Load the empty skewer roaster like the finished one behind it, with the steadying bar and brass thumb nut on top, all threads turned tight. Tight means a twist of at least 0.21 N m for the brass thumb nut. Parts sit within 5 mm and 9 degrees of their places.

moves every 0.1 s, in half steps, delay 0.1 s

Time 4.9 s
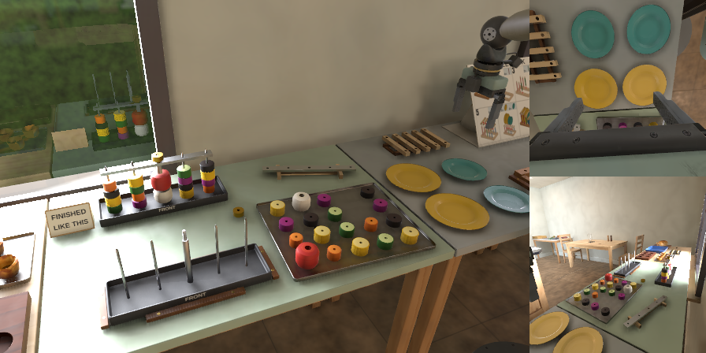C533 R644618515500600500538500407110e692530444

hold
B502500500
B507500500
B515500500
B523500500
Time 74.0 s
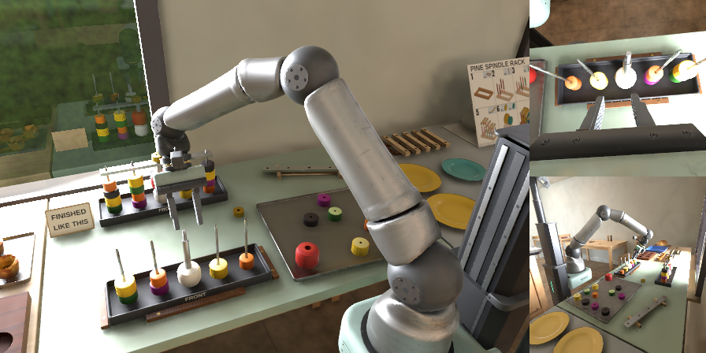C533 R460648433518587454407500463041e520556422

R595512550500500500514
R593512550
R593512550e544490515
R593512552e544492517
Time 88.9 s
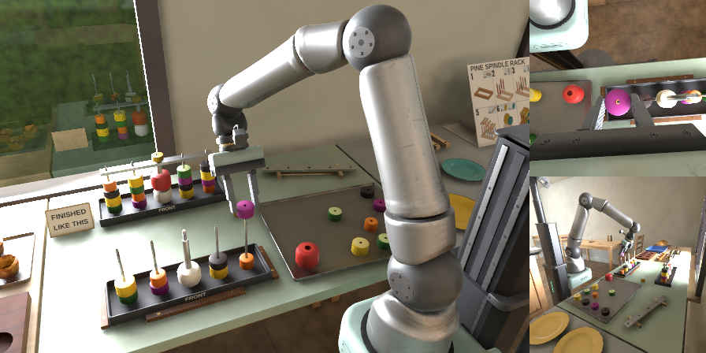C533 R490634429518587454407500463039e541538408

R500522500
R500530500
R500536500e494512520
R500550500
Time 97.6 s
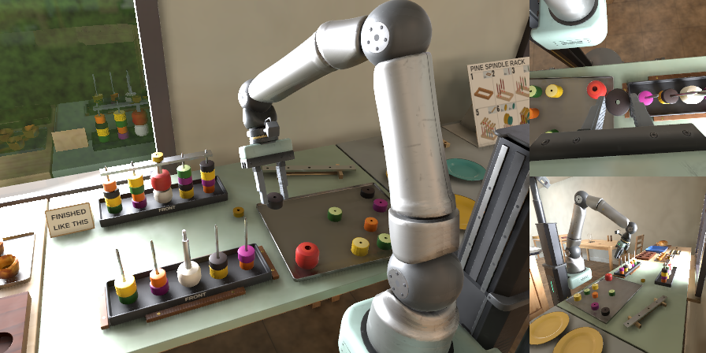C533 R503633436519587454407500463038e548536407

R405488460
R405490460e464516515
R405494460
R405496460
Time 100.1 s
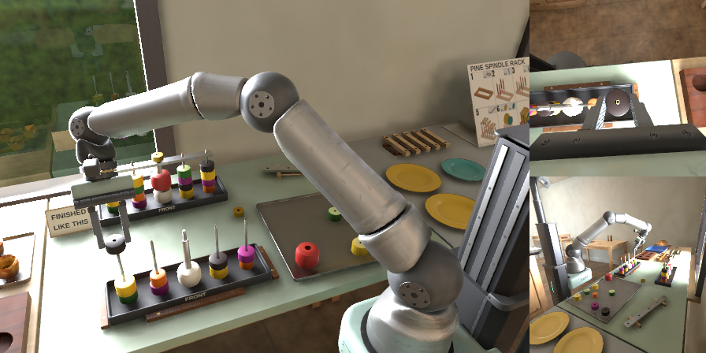C533 R426637404518587453407500463038e501564411

R500546500
R500552500
R500554500
R500552500
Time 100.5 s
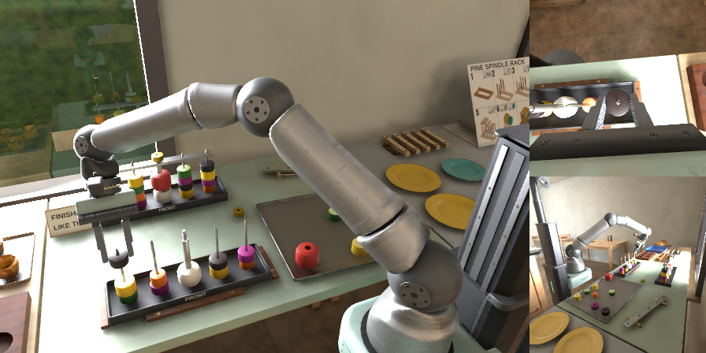C533 R426647404518587453407500463038e499567412

R500546502
R500536502e494516512
R500526500
R500516500500500500511
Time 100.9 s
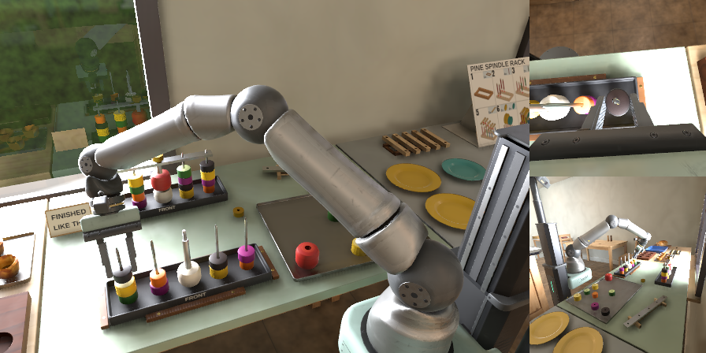C533 R426657404518587453407500463038e497571414

hold
hold
hold
hold
hold
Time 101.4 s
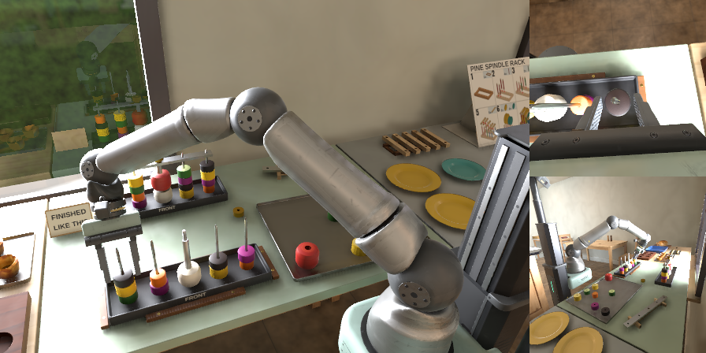C533 R426659404518587453407500463049e497572415

R496482508
R496464520
R507448538
R523440553
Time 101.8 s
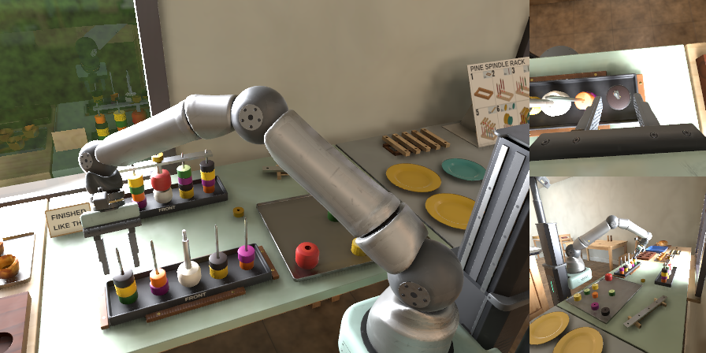C533 R426654407518587453407500463049e497572415

R553456559
R581482556
R595496554
R597500554e565458520
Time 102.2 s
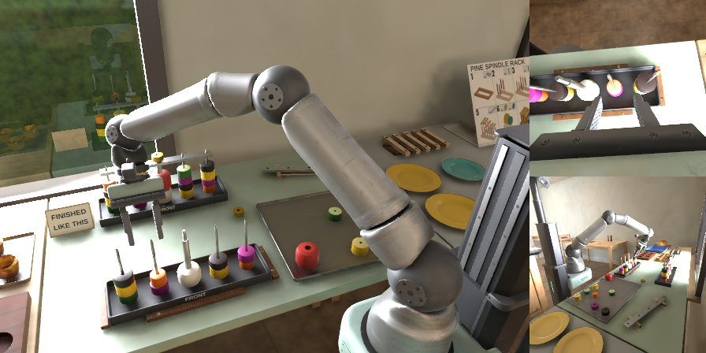C533 R440646419518587454407500463049e507564418

R597504552e562464518
R597506552e558468515
R597508552
R595508554500500498504
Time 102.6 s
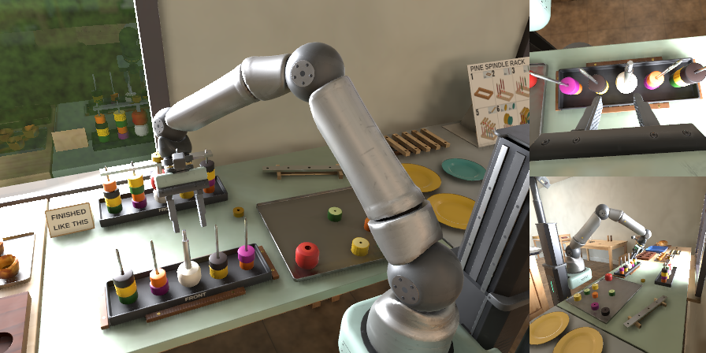C533 R461647431518587453407500463049e521555422

R595508552
R595508552500500500500
R595510552
R595510552e546490513
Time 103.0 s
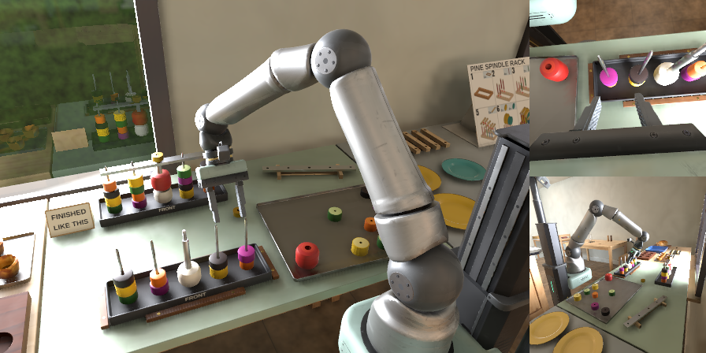C533 R483649442518587453407499464053e532550423

R597510552e546492515
R597510552e540494513
R595512552e538496513
R595512552e536500513
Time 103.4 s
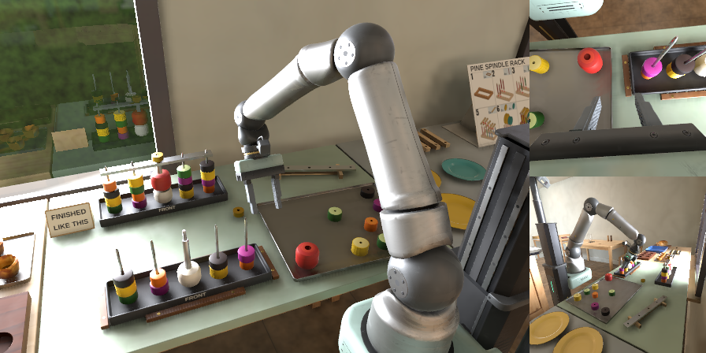C533 R504652454518587453407499464053e541548426

R595512552e536502515
R595512552
R595514552
R595516552
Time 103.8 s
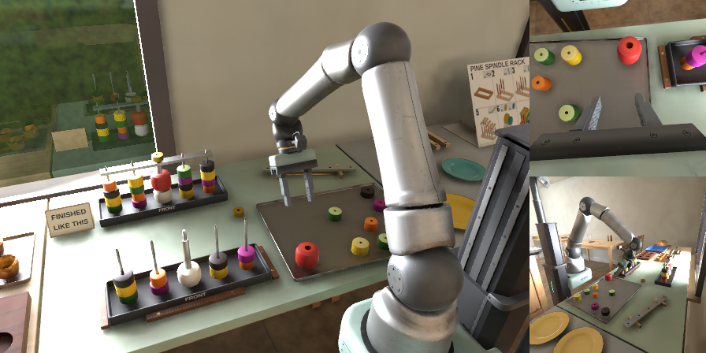C533 R525654465518587453407500464053e550548430

R593518550
R589518548e535518525
R567518536e529518523
R543518523
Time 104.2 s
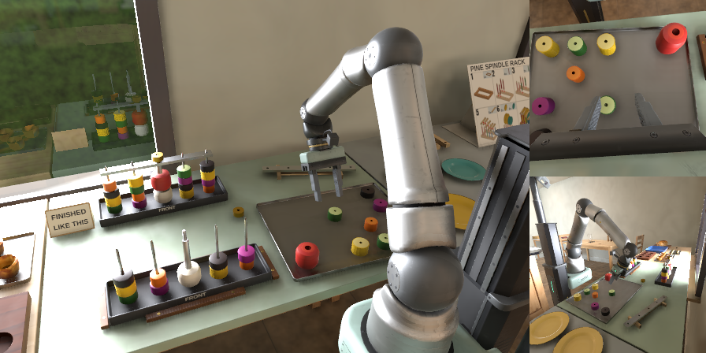C533 R545658476518586453407500464053e557552435

R518512512
R506504504
hold
hold
R500520500
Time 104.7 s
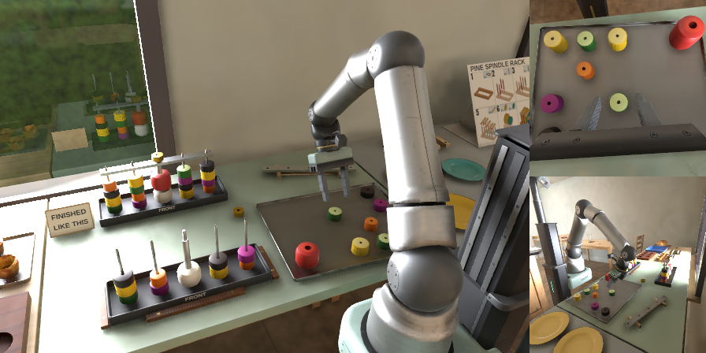C533 R549660478518587453407500463053e559554437

R500540500
R500550500
R500552498
R500542498
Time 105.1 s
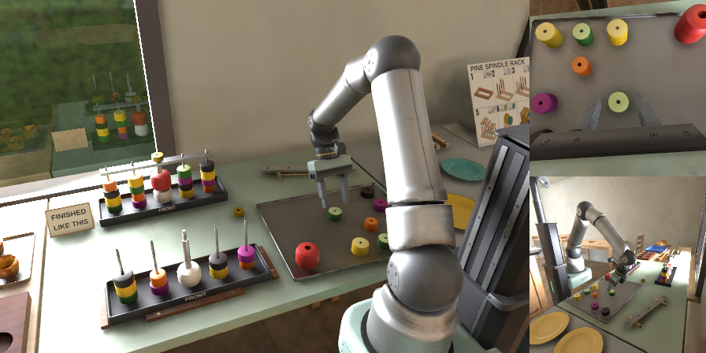C533 R549667478518587453407500463053e558557440

R500526500
R500512500
R500504500
hold
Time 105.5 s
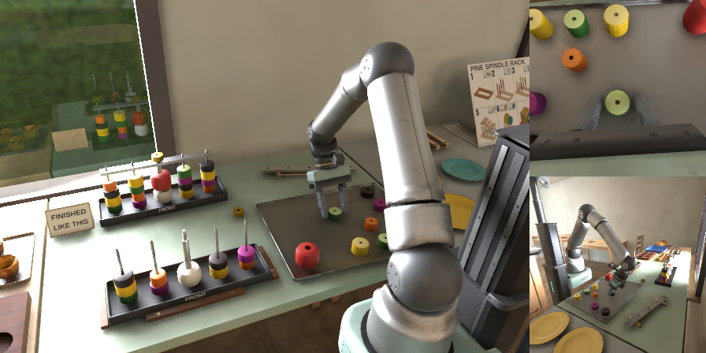C533 R549674478518587453407500463053e558560443

hold
R500500500500500500483
hold
hold
hold
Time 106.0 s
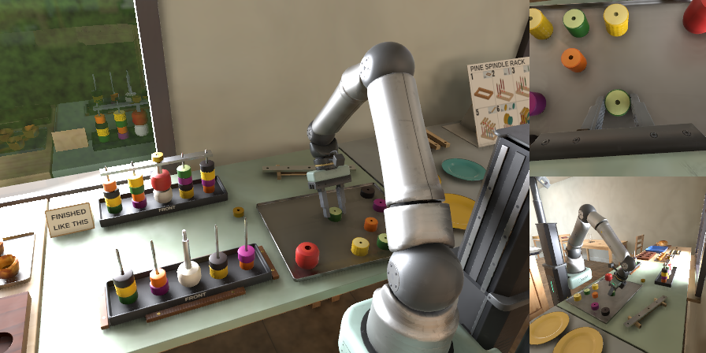C533 R549674478518587453407500463039e558560443

R500488500
R500470500
R488450492
R463436479e497462464
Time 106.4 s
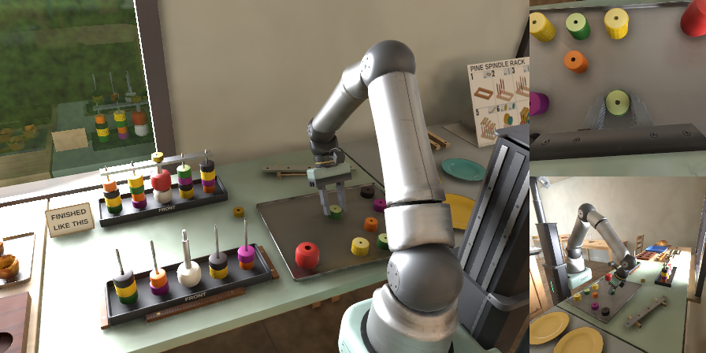C533 R549671478518587453407500463038e558558442

R441432463
R429438454
R421444450
R419446448
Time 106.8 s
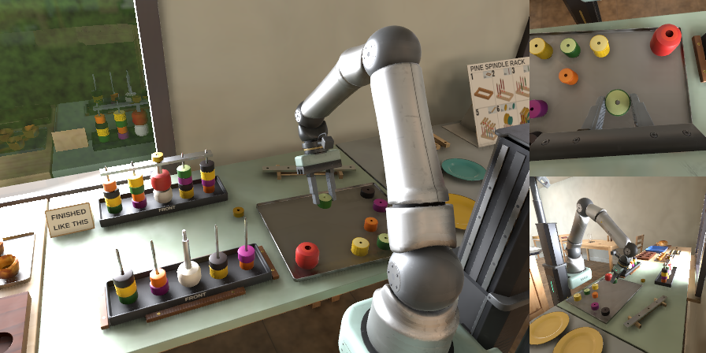C533 R538657471518587454407500463038e555550433

R419446448
R419448448
R417452448e483484466
R417454446e483488470
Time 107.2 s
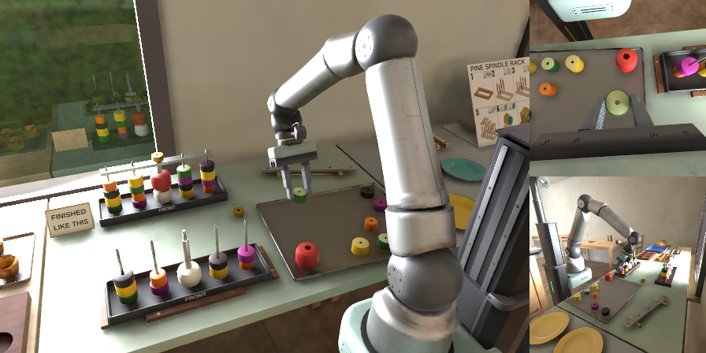C533 R520645459518587454407500463038e549544423

R415458446e479490474
R413462446
R411468444
R411472442
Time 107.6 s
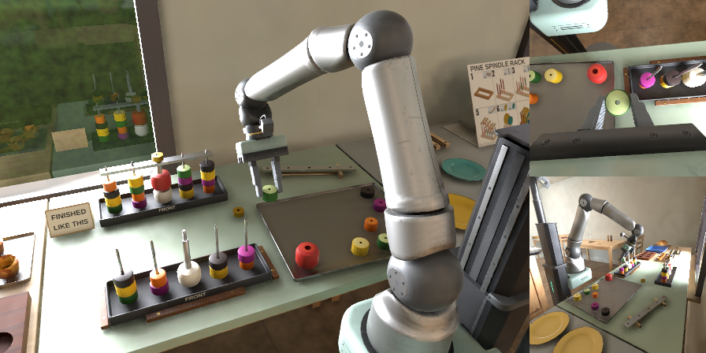C533 R501636447518587454407500463038e545541417

R411478442
R409484442
R407488442e462514501
R407492442e460518503
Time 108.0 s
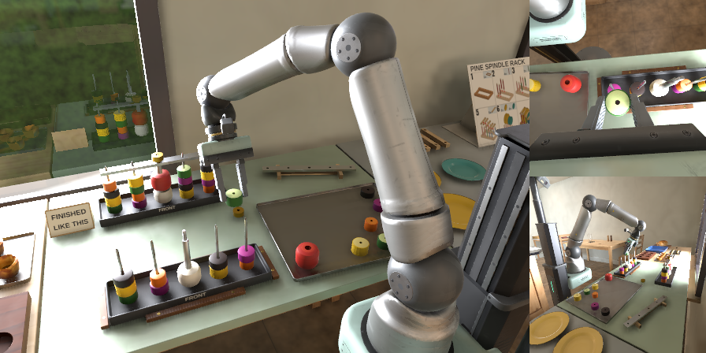C533 R481631434519587454407500463038e537542414

R409498442e454520501
R407502440e448524497
R409504440e444528497
R411508442e442532497
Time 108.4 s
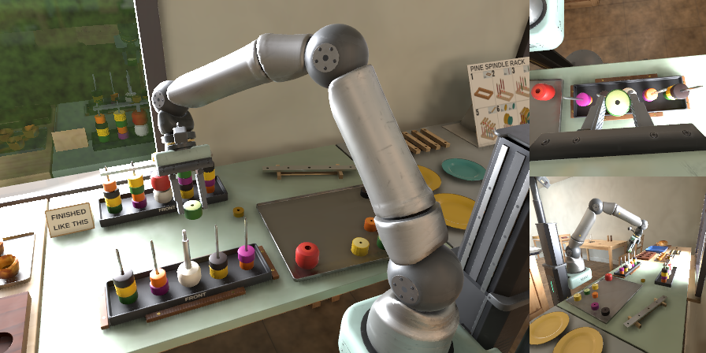C533 R460630421519587453407500463038e526547414

R425512452e450530497
R447516467
R472514481
hold
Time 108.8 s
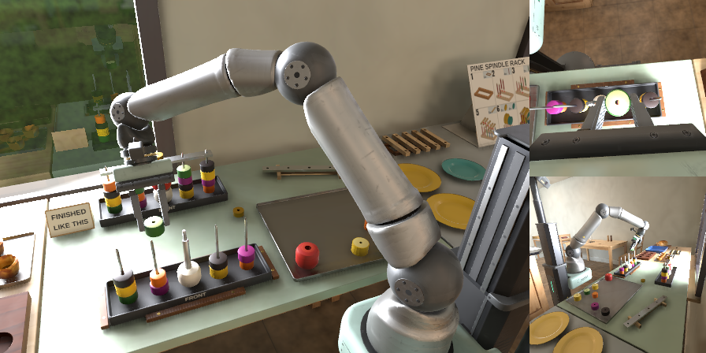C533 R444632411519586453407500463038e515553413

hold
R500500502
hold
R500502500
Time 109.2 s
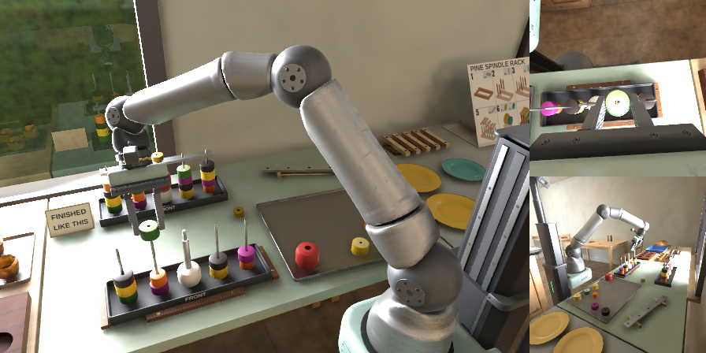C533 R442633410518587453407500463038e514554413

R500506500
R500514500
R500522500
R500530500
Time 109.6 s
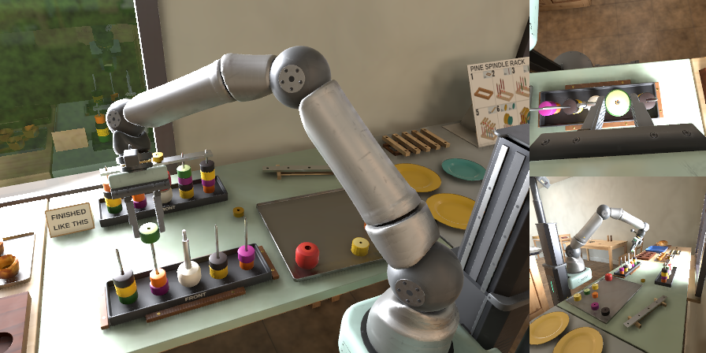C533 R442635410518587453407500463038e514554414

R500536500
R500542500
R500552500
R500558502
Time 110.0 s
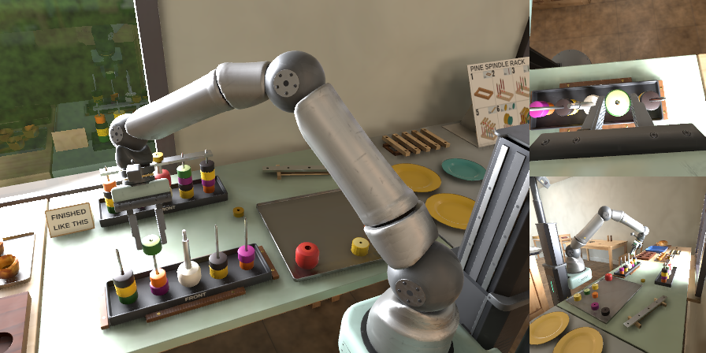C533 R442644410518586453407500463038e512557415

R500558502
R500552500
R500544500e490518514
R500532500
